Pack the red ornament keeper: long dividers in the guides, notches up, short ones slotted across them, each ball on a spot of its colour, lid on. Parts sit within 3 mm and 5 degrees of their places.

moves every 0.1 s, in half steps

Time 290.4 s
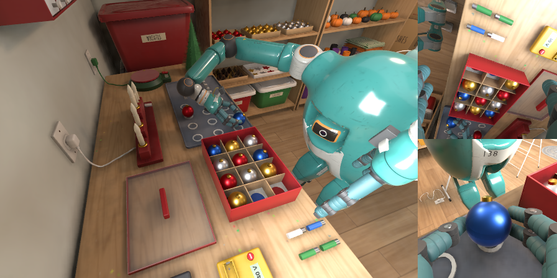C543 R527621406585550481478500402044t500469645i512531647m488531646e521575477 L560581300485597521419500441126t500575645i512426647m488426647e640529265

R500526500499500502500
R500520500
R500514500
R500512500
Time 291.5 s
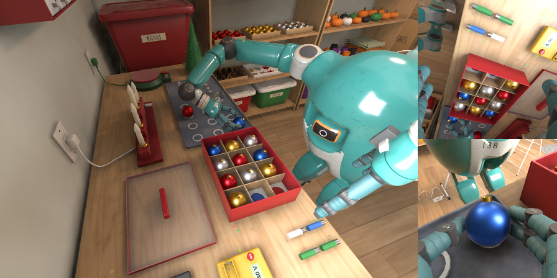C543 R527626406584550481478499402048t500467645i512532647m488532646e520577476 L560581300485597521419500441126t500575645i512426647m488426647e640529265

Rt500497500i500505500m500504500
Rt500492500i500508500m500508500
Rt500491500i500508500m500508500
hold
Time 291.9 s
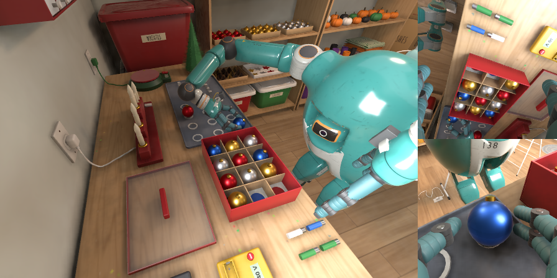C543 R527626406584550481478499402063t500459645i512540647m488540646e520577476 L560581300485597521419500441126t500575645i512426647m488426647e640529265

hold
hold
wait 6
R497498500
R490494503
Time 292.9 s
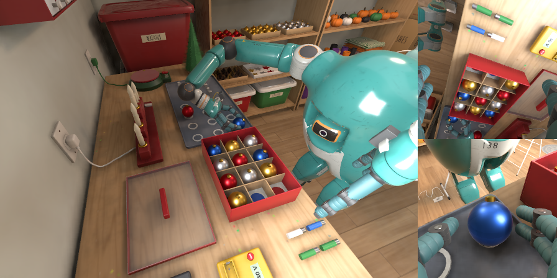C543 R527626406584550481478500402067t500457645i512541647m488541646e520577476 L560581300485597521419500441126t500575645i512426647m488426647e640529265

R485492504
R482490504
R475484506
R461474508
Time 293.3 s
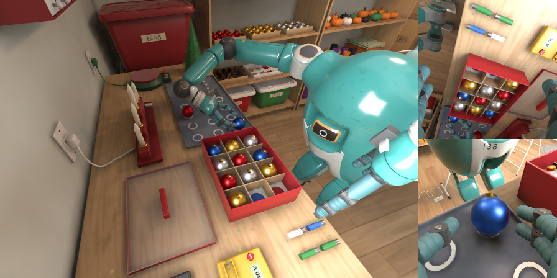C543 R521623408584550481478499403067t500457645i512541647m488541646e520577475 L560581300485597521419500441126t500575645i512426647m488426647e640529265

R461452508
R478420503
R497414500500500503500e506458505
R511434498503500510500
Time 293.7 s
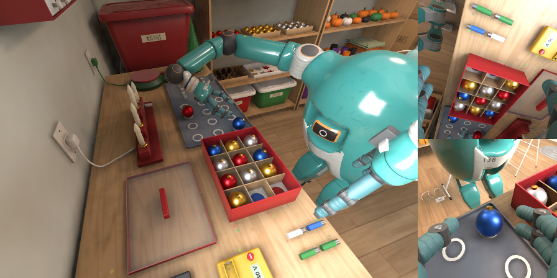C543 R518608408583552481478499403067t500457645i512541647m488541646e520571474 L560581300485597521419500441126t500575645i512426647m488426647e640529265

R514458498506500519500
R512478497508500529500
R511488496508500533500
R512492497508500536500
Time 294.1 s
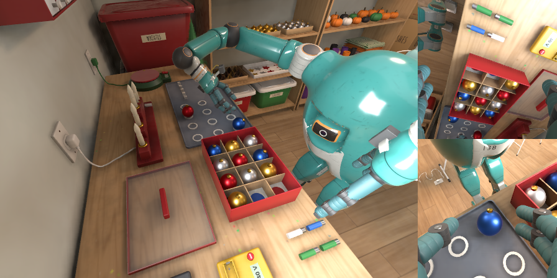C543 R520603408570570484478500402067t500457645i512541647m488541646e523564477 L560581300485597521419500441126t500575645i512426647m488426647e640529265

R512494497507500538500
R514494495508500536500
R515496496510500537500
R516498495510500537500
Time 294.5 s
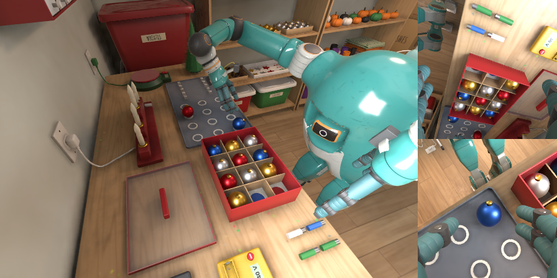C543 R523603407548587489478500402067t500457645i512541647m488541646e526559481 L560581300485597521419500441126t500575645i512426647m488426647e640529265

R516498495508500536500
R516496495508500536500
R515498496508500536500e514472505
R514498495508500536500e510474500
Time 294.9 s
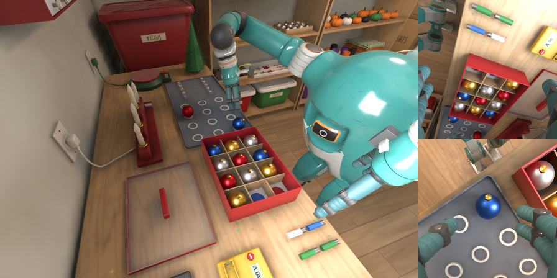C543 R526603406523597495478500402067t500457645i512541647m488541646e529554482 L560581300485597521419500441126t500575645i512426647m488426647e640529265

R512500497508500536500
R511500496508500536500
R510506497507500528500
R510514497503500512500
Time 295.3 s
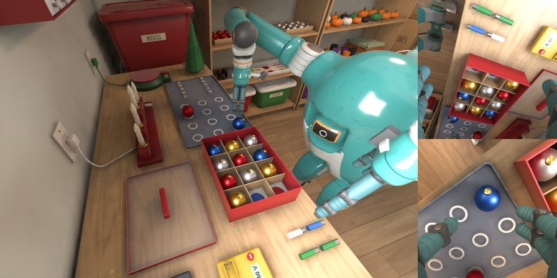C543 R527604406500600500478500402067t500457645i512541647m488541646e529551481 L560581300485597521419500441126t500575645i512426647m488426647e640529265

R508516499
R506510499
hold
R500500500
hold
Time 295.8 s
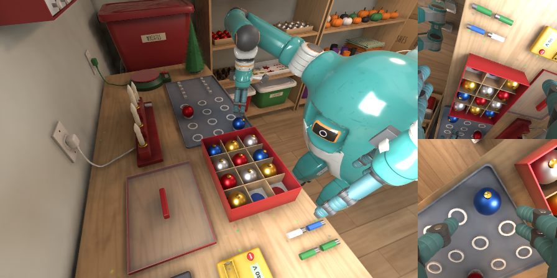C543 R528606405500600500478500402067t500457645i512541647m488541646e529551481 L560581300485597521419500441126t500575645i512426647m488426647e640529265

R500502500500502500500
R500506500500506500500
R500516503500510500500
R500530503500510500500
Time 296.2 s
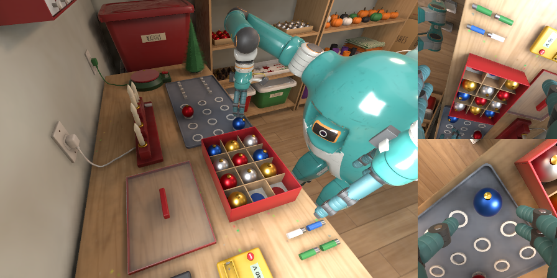C543 R528608406500600500473500404067t500457645i512541647m488541646e529552481 L560581300485597521419500441126t500575645i512426647m488426647e640529265

R500538503500506500500
R500536500
R500526500500502500500
hold
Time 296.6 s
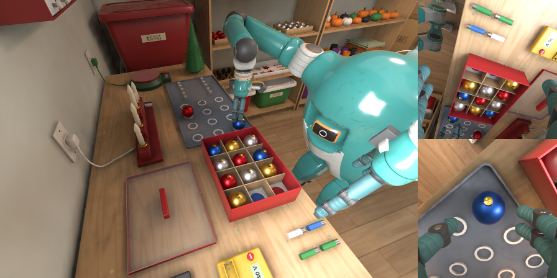C543 R528615406500600500471500404067t500457645i512541647m488541646e528554481 L560581300485597521419500441126t500575645i512426647m488426647e640529265

hold
hold
R500514500
R501528498
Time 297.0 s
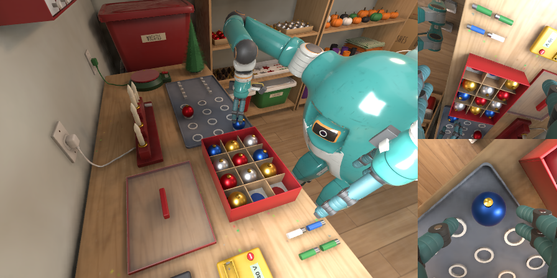C543 R528617406500600500471500404067t500457645i512541647m488541646e528555481 L560581300485597521419500441126t500575645i512426647m488426647e640529265

R501532498
R500528500499498502500
R500526500
R500524500500500500500
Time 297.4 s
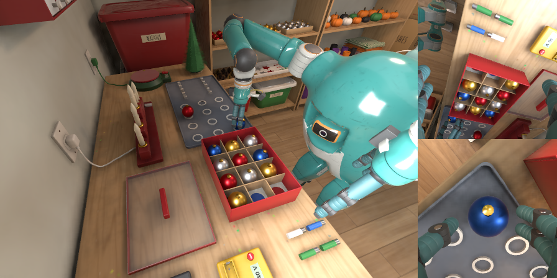C543 R528622406500600499472499404067t500457645i512541647m488541646e527557481 L560581300485597521419500441126t500575645i512426647m488426647e640529265

R500522500e496504495
R498518499e498500496
R500510500
hold
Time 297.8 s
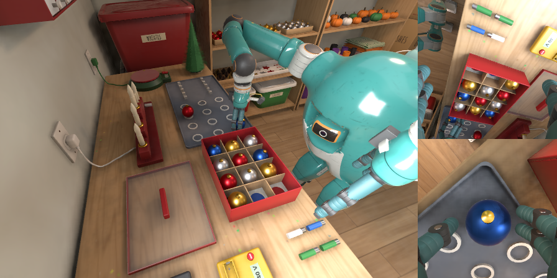C543 R528626406500600500471500404067t500457645i512541647m488541646e526558480 L560581300485597521419500441126t500575645i512426647m488426647e640530265

hold
hold
Rt500509500i500492499m500492500
Rt500512500i500488499m500488500
Rt500512500i500488500m500488500
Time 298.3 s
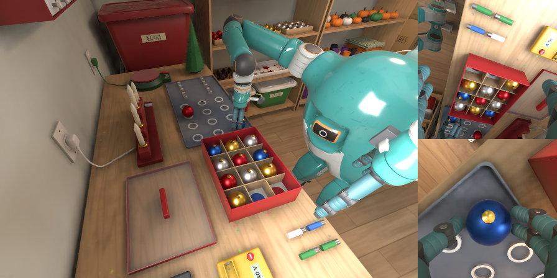C543 R528626406500600500471500404050t500466645i512533646m488533646e526558480 L560581300485597521419500441126t500575645i512426647m488426647e640530265

Rt500502500i500498500m500498500
Rt500504499i500497500m500497500
Rt500507498i500495499m500495499
hold
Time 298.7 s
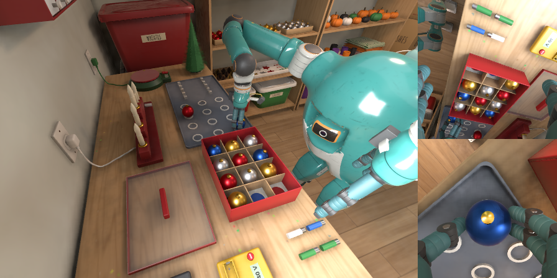C543 R528626406500600500471500404046t500468645i512532647m488531647e526558480 L560581300485597521419500441126t500575645i512426647m488426647e640530265

Rt500508499i500493499m500494499
hold
hold
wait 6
R500498500
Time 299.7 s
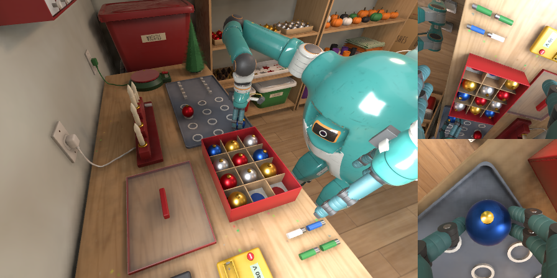C543 R528626406500600500471500404045t500468645i512531646m488531646e526558480 L560581300485597521419500441126t500575645i512426647m488426647e640530265

R500492500
R500484500
R500480500
R500472500
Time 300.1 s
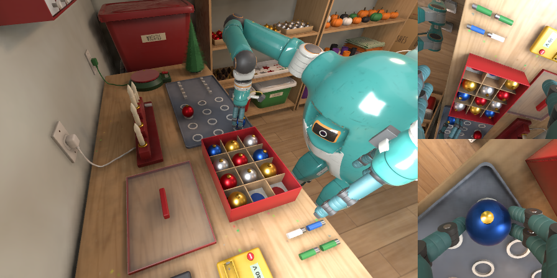C543 R528623406500600500471500404045t500468645i512531646m488531646e527557481 L560581300485597521419500441126t500575645i512426647m488426647e640530265

R500460500
R500456500
R500462500
R500476500
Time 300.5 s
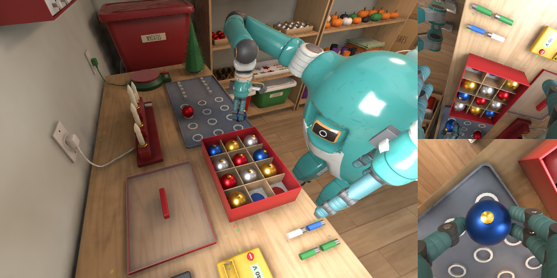C543 R528615406500600500471500404045t500468645i512531647m488531646e528554481 L560581300485597521419500441126t500575645i512426647m488426647e640529265

R500490500
hold
hold
R497480498
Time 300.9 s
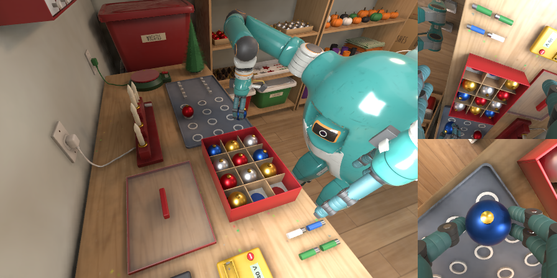C543 R528613406500600500471500404045t500468645i512531647m488531646e528554481 L560581300485597521419500441126t500575645i512426647m488426647e640530265

R492460497
R479454494498498493500
R468460493495498484500
R462474491494496475500
